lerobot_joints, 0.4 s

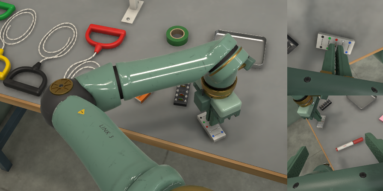R joints 84 38 -53 133 -127 88 3, 422 -21 247, 29 68 -67, 89 -45 -8, 110. L joints 83 56 -79 120 -138 110 -24, 439 243 41, 1 0 -100, -78 -63 -1, 4. Torso joints 253. Camera -36 241 782, 55 19 -81, 24 -97 -6
{"right_j1.pos": 84.1, "right_j2.pos": 38.3, "right_j3.pos": -53.4, "right_j4.pos": 133.2, "right_j5.pos": -127.2, "right_j6.pos": 87.8, "right_j7.pos": 3.3, "right_grip.pos": 100, "left_j1.pos": 82.6, "left_j2.pos": 56.3, "left_j3.pos": -79.4, "left_j4.pos": 119.9, "left_j5.pos": -137.5, "left_j6.pos": 110.1, "left_j7.pos": -23.9, "left_grip.pos": 4, "t1.pos": 252.8}

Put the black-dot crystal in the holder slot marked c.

{"right_j1.pos": 84.1, "right_j2.pos": 38.3, "right_j3.pos": -53.4, "right_j4.pos": 133.2, "right_j5.pos": -127.2, "right_j6.pos": 87.8, "right_j7.pos": 3.3, "right_grip.pos": 100, "left_j1.pos": 81.5, "left_j2.pos": 56.2, "left_j3.pos": -79.7, "left_j4.pos": 119.8, "left_j5.pos": -138.1, "left_j6.pos": 109.0, "left_j7.pos": -23.3, "left_grip.pos": 6, "t1.pos": 252.8}
